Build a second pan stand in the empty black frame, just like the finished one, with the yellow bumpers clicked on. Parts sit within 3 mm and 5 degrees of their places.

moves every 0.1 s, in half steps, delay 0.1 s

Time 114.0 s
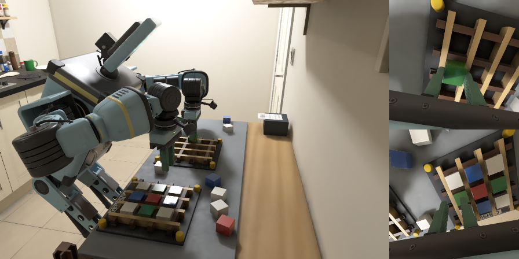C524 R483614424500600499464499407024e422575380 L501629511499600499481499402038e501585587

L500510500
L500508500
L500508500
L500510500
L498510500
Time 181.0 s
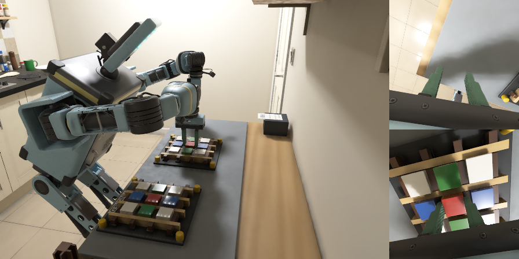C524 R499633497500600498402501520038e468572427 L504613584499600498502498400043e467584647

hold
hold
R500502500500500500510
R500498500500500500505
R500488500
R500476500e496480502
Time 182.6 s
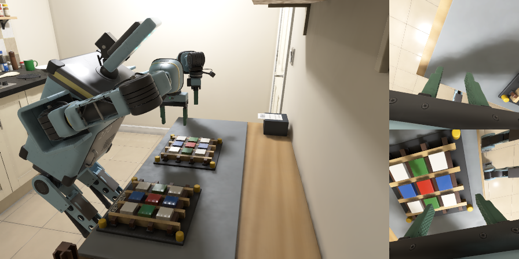C524 R480611509501600499402501520080e465558434 L504613584499600498502498400043e467584647

R463470524
R483484512
R494496503
R498498502 L500500500
hold
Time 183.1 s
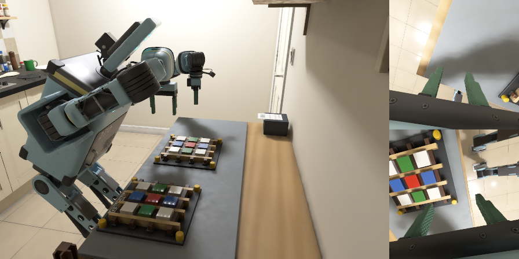C524 R471604514501600499402501520080e463552438 L504613584499600498502498400043e467584647

hold
hold
hold
hold
hold
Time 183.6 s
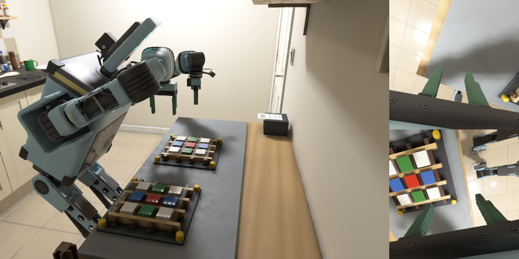C524 R471604514501600499402501520080e463552439 L504613584499600498502498400043e467584647

hold
hold
hold
hold
hold
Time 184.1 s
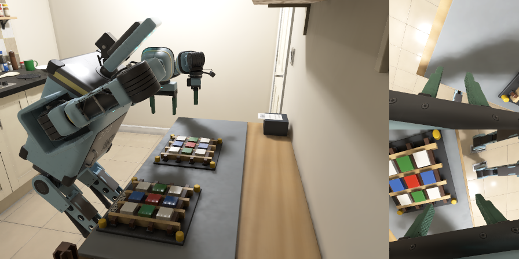C524 R471604514501600499402501520080e463552439 L504613584499600498502498400043e467584647

done
